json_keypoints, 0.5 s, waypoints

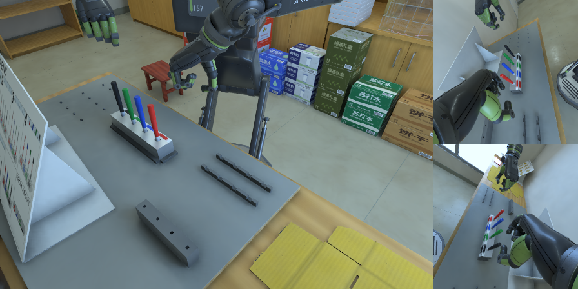R 375 -182 1068, 3 5 -100, 65 76 5, 17, tips 17 24 106, 17 70 107, 6 44 74, -10 39 65, -21 39 60. L 469 81 1026, -1 0 -100, -3 100 0, 17, tips 17 -25 107, 17 -70 108, 7 -44 74, -10 -40 66, -22 -39 60. Base. Camera 981 314 1361, -71 -26 -66, -32 95 -3
{"right": {"points": [371.8, -187.7, 1188.3, 363.0, -196.3, 1067.5, 387.4, -168.2, 1069.5], "thumb": [17.1, 24.5, 106.4], "index": [17.4, 69.6, 107.3], "middle": [6.5, 44.0, 73.8], "ring": [-9.8, 39.5, 65.4], "little": [-21.3, 39.2, 59.5]}, "left": {"points": [470.0, 81.1, 1146.2, 468.8, 99.5, 1026.2, 469.7, 62.4, 1026.2], "thumb": [17.3, -24.6, 106.7], "index": [16.9, -69.6, 108.0], "middle": [6.5, -44.0, 74.5], "ring": [-10.2, -39.7, 66.4], "little": [-21.7, -38.6, 59.8]}, "base": [0.0, 0.0, 0.000]}

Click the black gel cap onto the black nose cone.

{"right": {"points": [366.3, -187.8, 1198.3, 356.7, -196.4, 1077.6, 381.1, -168.1, 1079.4], "thumb": [16.9, 23.8, 106.0], "index": [17.5, 69.7, 107.2], "middle": [6.3, 43.9, 74.4], "ring": [-9.8, 40.6, 65.9], "little": [-21.0, 39.5, 59.4]}, "left": {"points": [471.3, 81.5, 1145.1, 470.0, 99.8, 1025.1, 470.9, 62.6, 1025.2], "thumb": [17.2, -24.5, 106.7], "index": [16.6, -69.6, 108.0], "middle": [6.5, -44.0, 74.6], "ring": [-10.2, -39.8, 66.5], "little": [-21.2, -39.1, 59.4]}, "base": [0.2, 0.3, 0.000]}
